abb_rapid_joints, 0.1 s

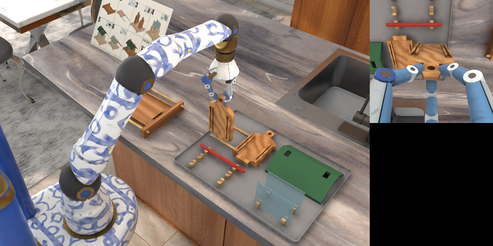R joints 23 28 21 68 -11 85 -63, 568 -93 1128, 1 -2 -100, 51 86 -1, 17, tips 0 -22 145, 16 12 145, -6 4 139. Torso joints 530. Base. Camera -276 -690 1941, 55 50 -67, 67 -74 0
MoveAbsJ [22.5,28.4,20.5,67.8,-11.0,84.6,-62.9], vmax, fine, tool0;
g_MoveTo 16.9;
Set_thumb [0.0,-21.8,145.0];
Set_index [16.2,11.8,145.5];
Set_middle [-6.4,4.1,139.4];
Set_torso [529.8];
Set_base [0.0,0.0,0.0];

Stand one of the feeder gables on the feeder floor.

MoveAbsJ [21.2,27.9,21.5,64.4,-11.2,88.6,-64.8], vmax, fine, tool0;
g_MoveTo 2.0;
Set_thumb [0.0,2.2,131.8];
Set_index [-10.3,-12.4,123.5];
Set_middle [8.7,-5.0,128.0];
Set_base [0.0,-0.1,0.0];
